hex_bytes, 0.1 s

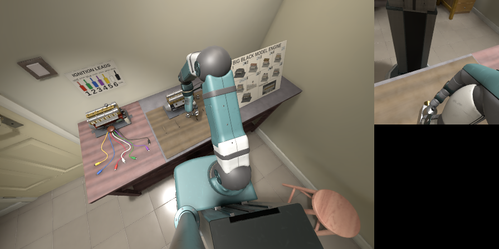R 56 684 489, 46 88 11, -37 30 -88, 7, tips 15 31 125, 16 61 126, 6 44 68. Base. Head -9 60. Camera 1709, 0 87 50, 100 0 0

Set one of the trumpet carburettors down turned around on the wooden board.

7DD8A48A279778D6C4FFF800800800800800800800800800800800800800800
